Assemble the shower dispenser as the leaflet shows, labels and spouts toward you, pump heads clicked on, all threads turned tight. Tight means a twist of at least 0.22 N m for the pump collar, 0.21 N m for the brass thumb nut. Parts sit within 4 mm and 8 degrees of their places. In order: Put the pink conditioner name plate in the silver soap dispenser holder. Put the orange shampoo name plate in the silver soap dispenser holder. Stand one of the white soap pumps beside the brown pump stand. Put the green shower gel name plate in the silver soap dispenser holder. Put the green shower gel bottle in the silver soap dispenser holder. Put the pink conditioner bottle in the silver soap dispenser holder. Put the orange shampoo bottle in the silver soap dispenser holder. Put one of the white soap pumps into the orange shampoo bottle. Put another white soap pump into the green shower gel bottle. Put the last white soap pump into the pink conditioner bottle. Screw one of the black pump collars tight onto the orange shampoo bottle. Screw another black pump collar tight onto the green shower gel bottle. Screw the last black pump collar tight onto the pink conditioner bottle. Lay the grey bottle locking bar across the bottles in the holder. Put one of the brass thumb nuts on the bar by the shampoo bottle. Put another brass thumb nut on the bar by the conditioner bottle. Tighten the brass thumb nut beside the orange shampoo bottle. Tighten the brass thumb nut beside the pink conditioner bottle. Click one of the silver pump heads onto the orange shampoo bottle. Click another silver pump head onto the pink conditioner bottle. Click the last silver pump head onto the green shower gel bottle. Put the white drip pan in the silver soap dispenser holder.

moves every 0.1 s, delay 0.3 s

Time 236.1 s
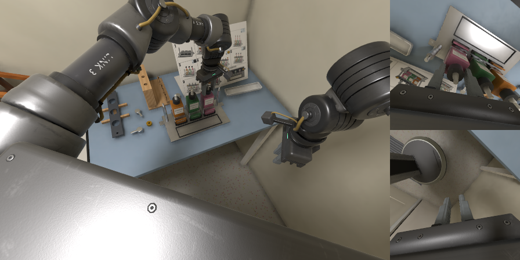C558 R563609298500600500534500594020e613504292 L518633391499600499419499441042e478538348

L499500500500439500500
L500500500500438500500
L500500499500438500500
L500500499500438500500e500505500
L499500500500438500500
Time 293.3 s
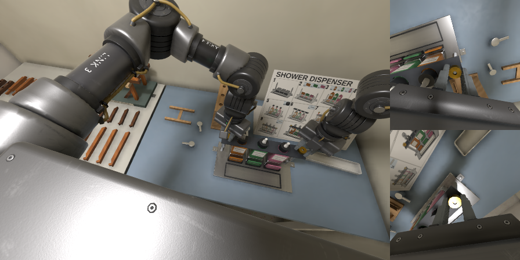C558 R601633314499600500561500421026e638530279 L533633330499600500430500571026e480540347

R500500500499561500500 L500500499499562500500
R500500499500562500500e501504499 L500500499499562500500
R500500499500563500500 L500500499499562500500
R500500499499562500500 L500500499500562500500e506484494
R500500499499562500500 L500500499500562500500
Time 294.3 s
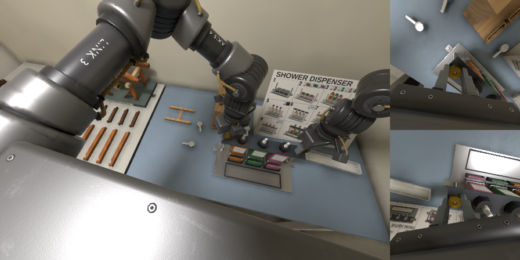C558 R601633314500600500400500494026e641537277 L532633330500600500598500518026e485525342

R500500499499562500500 L499500499500562499500
R499500499500562500500 L499500499500562499500e498500501
R499500499500562500500 L500500499500562500500e500501500
R499500499499562500500e500502500 L500500500500562500500e500501500
R499500499499562500500e498495502 L500500499500562500500e499501501
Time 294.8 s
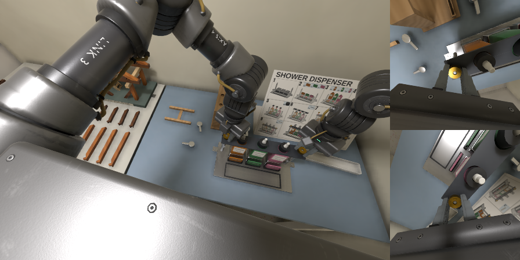C558 R601633314499600500451500587026e642539276 L532633330500600500559500419026e486523341

R500500499499562500500 L500500499500562500500e500500500
R500500499500562500500 L500500499500562500500e499501501
R500500499500562500500 L500500499499562500500
R500500499499562500500e500503500 L500500499499561500500e499501501
R500500499499562500500 L500500499500562500500
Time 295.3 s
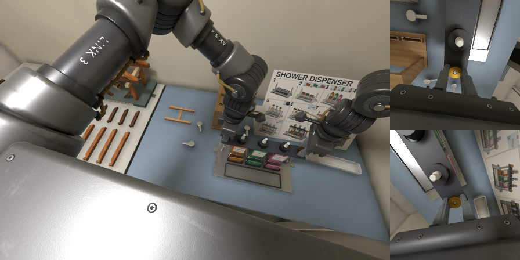C558 R601633314500600500556500583025e642539276 L532633330500600500454500411025e486523341

R500500499499562500500e499500501 L500500499499562500500
R500500499500549501500e499493501 L500500499499549500500e503492496
R500500499500525501500 L500500499500525500500
hold
L499499499500501500500
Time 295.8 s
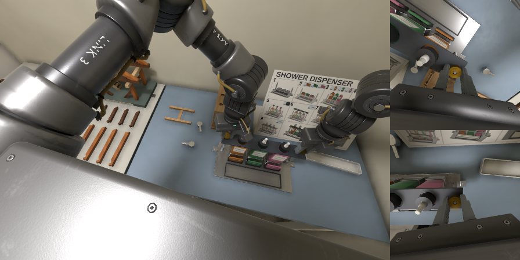C558 R601633314500600500599500486025e642541276 L533633330500600500400500502025e488522340

hold
R500500499500500500500
hold
hold
R500500499500500500510 L500499499500499500510
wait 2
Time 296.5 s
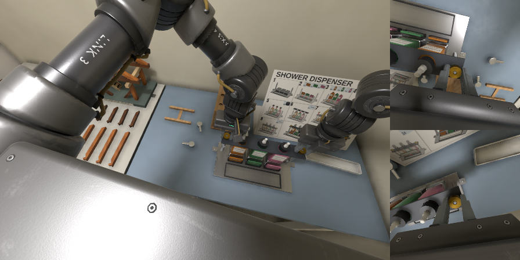C558 R601633314500600500593500464025e641539276 L532633330500600500403500525025e488521339

L499500500
hold
hold
R499500501500486500500 L500500500500487500500
R500500500500463500500 L500499500500463500500
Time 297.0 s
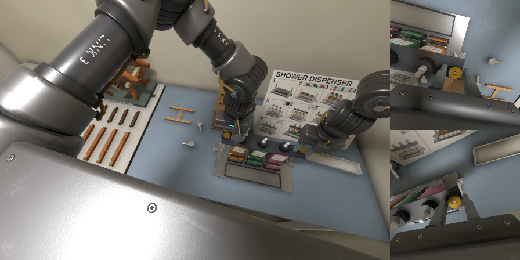C558 R601633314500600500593500464035e642539276 L532633330500600500403500524035e488521340

R500499500500446500500e499494501 L500500500500445500500
R500499500500439500500 L500500500500439500500
R499500500500438500500 L500500500500438500500
R499500500500438500500e497494503 L500500500500439500500
R500500500500438500500 L500500500500439500500
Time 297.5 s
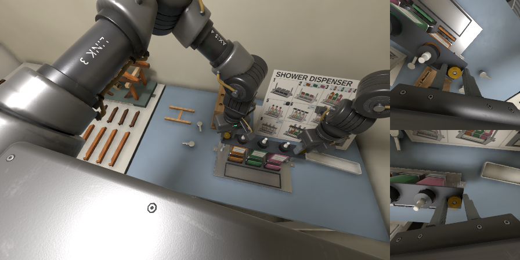C558 R601633314499600500598501520035e641538276 L532633330500600499405499468035e486524342

R500499500501438500500 L499500500500438501500
R500500499501439500500e499493500 L499500500500438501500
R500500500500438500500 L500500500501438500500
R500500500500438500500 L500500500501438500500e498511502
R499500500500438500500 L500500500500438500500
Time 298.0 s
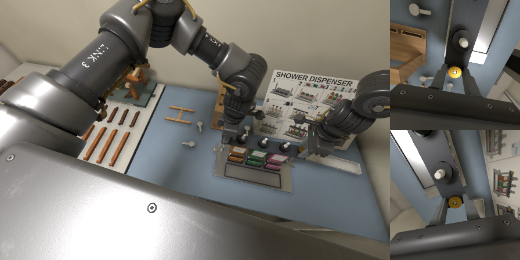C558 R601633314499600500526500597035e641536277 L532633330499600499486499401035e482532345

R500500500501438500500 L500500499500438500500
R500500500501438500500e498493501 L499500499500438501500e500503500
R500499500500438500500 L500500500500438501500
R500499500500438500500e501502499 L501500500500439500500e502496499
R500500500500438500500 L499501500500438500500
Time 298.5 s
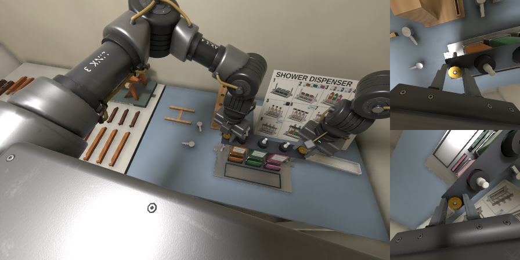C558 R601633314499600500424499565035e639533278 L532633330500600499583500444035e480539347

R500500499501439500500 L500499500501439501500e502497499
R500500500501438500500 L500500499500438501500e502499499
R500500500500438500500e501501499 L500499500500438500500e500499501
R500500500500438500500 L499500500500438500500e498500501
R500500500500438500500 L499500500500438500500e498502501
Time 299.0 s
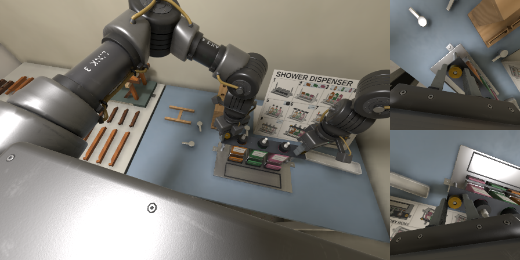C558 R600633314499600500408500461035e639532278 L533633330500600500587501550035e480538347

R500499500500439500500 L500500500500439500500e500498500
R500499500500438500500 L500500500500438501500
R499500500501438501500 L500500500500438501500e499505501
R500501499500438500500 L500501499500438500500e500501500
R500500500500451500500 L500499500501451500500
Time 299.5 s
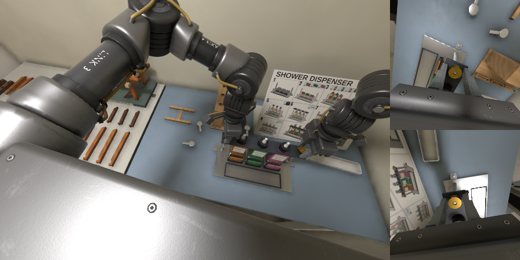C558 R601633314500600500495500400035e638531279 L532633330500600500494500600035e480538347

R499499501500476500500 L500499500500476500500
R500500499500493500500 L499501500500493500500
hold
hold
R500500500500500500465 L500499499500500500465
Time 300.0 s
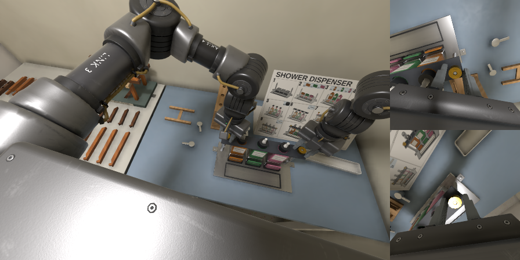C558 R601633314499600500566500425035e637529280 L532633330500600499425500567035e480540347

hold
L500500500
hold
hold
hold
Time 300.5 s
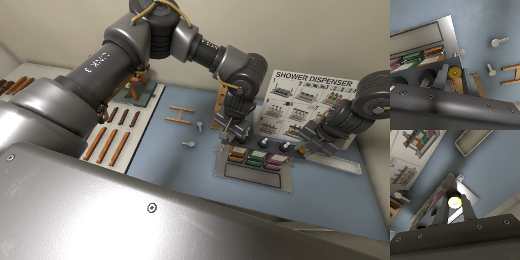C558 R601633314499600500567501425027e638528279 L532633330500600500425500566027e480540347

R500500500500514500500 L500500500500514500500
R500500500500537500500 L500500500500537500500e503491498
R500500500499555500500 L500500500499555500500
R500500500499561500500 L500500500499561500500e505485496
R500500500499562500500 L501500500500562500500
R500500499499562500500 L501500500500562499500
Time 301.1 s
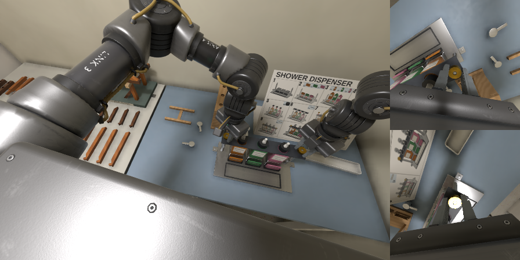C558 R601633314499600500538500407027e638530279 L532633330500600500452500588027e480538347

R500500499499562500500 L501500499499561499500e505484495
R500500499499562500500 L501500499499562500500
R500500500499562500500e501504500 L500500499500562500500
R500500500499562500500 L500500499500562500500
R500500500499562501500 L500500499500562500500
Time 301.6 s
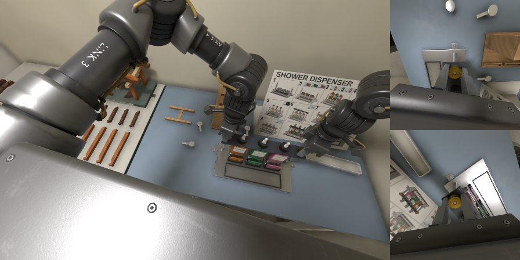C558 R601633314500600500433500425027e640533277 L533633330500600500557500582027e483530345

R500500499500561501500e501506498 L500500498499562500500
R500500499500562500500 L500500498499562500500e502497498
R500500499500562500500 L500500498500562500500e499502501
R500500499500562500500 L499500498500562500500
R500500499500563501500 L499500498499562500500e500500500
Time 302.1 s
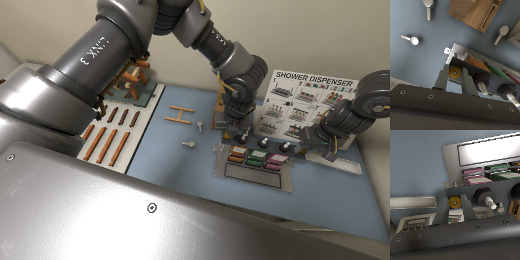C558 R601633314500600500404500526027e641536277 L533633330500600500599500484026e486524341

R500500499499563501500 L499500499499562500500e499501501
R500500499499562500500 L499500499499562500500e498504502
R500500500499562500500 L499500499499563500500
R500500499499561500500e500504500 L499500499499562500500e499502501
R500500499499562500500e499497502 L499500499499562500500e497501502
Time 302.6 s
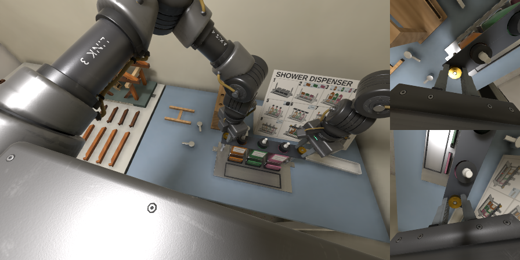C558 R601633314499600500482500598027e641539276 L533633330500600500530500405026e487524341

R500500499499562500500e498493503 L499500500499561500500e498503502
R500500499499562500500 L499500500499562500500
R500500499499562500500 L499500500499562500500e499502501
R500500499499562501500 L499500500500561500500
R500500499499562501500e500504499 L499500500500561500500
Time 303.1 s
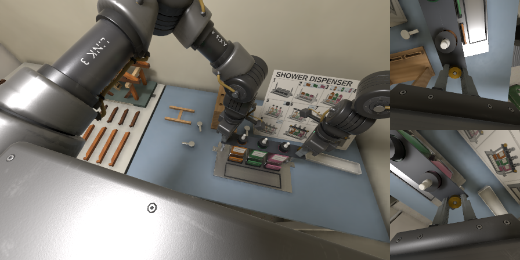C558 R601634314500600501581500559027e642540276 L533633330500600500427500432026e487524341

R500500499499548501500 L499500500500549500500
R500500500499525501500 L500500500500526500500
hold
hold
R500500500500500500510 L500500500500500500510
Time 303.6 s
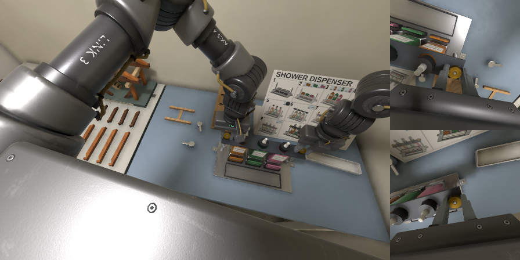C558 R601633314500600500594500467027e642541276 L532633330500600499403500522026e488521340

R500500500500500500508 L500500500500500500508
hold
hold
hold
hold
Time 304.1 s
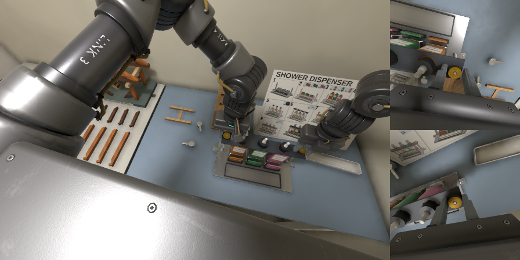C558 R601633314500600500593500465035e642541276 L532633330500600499403500525034e488521340

R499500499500496500500 L500500500500496500500
R500500499500476500500 L500500500500475500500
R500500500500454500500 L500500500500453500500
R500500501501442500500e499492501 L499500500500441500500
R499499501501441500500 L499500500500440501500
R499499500500440500500 L500500500500439501500
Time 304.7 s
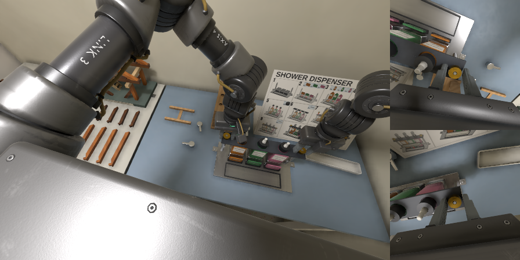C558 R601633314500600500599500487035e642541276 L532633330500600499400500501034e487522340

R499500499500439500500 L500500500501439500500
R500500500500440500500e499495501 L500500500501439500500e494512505
R500500500500441500500 L500500500500439500500
R500499500500440500500 L500500499500439500500
R500500500501440500500e500493500 L500500500500439500500
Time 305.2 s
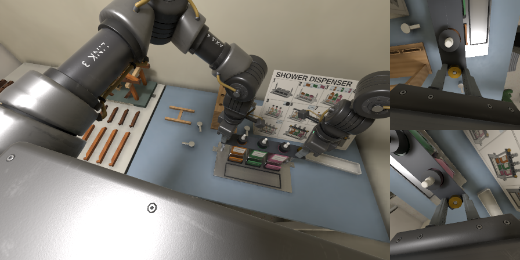C558 R601634314499600500559500581035e641539277 L532633330500600500453500412034e484530344

R500500500501440500500 L500500500500439500500
R500500500500440500500 L500500500500439501500
R500500500500440500500e498494502 L500500499500439501500e498510501
R500500500500440500500 L500500500500439500500e501500499
R500499499501440500500 L499500500501439500500
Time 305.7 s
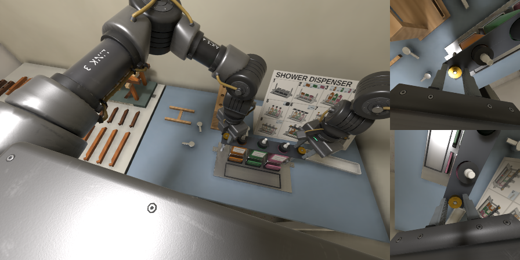C558 R601634314500600500457500590035e641536277 L532634330500600499557499418034e481537347

R499499499501440500500 L499500500500440501500e500498500
R500500500500440500500 L500500499500439501500
R500500501500439500500e497493503 L501499500501438500500e501497499
R500500501500440500500 L500500500500439500500e500497500
R500500500501440500500e502503499 L500500501500439500500e499499499
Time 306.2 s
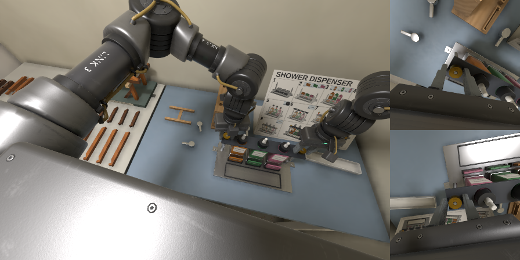C558 R601633314500600500400500504035e640533278 L532633330500600499599500514034e480539347

R500500499500441500500 L499500500500439500500e501500499
R500500499500440500500 L500500499500439500500
R500499500500439500500 L500499499500439500500e500499500
R500500500500439500500e502503498 L499500500500439501500e501500501
R499499500500441500500 L500500501500439501500
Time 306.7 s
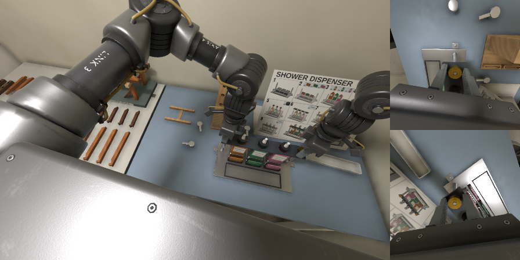C558 R601633314500600500449500414035e639532278 L532633330500600500533500594034e480538347

R500500499500444500500 L500501499500442500500e497508502
R500499501500464501500 L500500500500463500500
R500500500500486501500 L499500500500486500500
hold
hold
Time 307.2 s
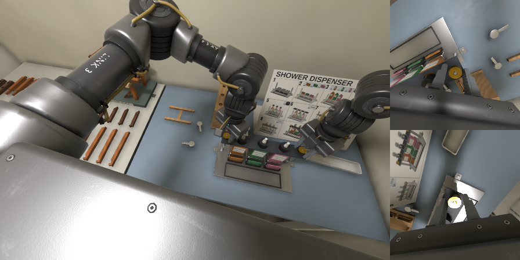C558 R601633314500600500548500412035e639531279 L532633330500600500435500576034e480540347

R500500500500500500465 L500500500500500500465
hold
hold
hold
hold
hold
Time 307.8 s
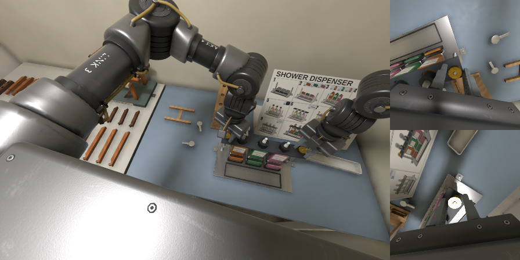C558 R601633314499600500553500415030e639531278 L532633330500600500431500572034e480540347

hold
hold
R500500499500504499500 L500499500500504500500
R500500499500524499500 L500500500500525500500e502491499
R500500499500545500500 L500500500500547500500
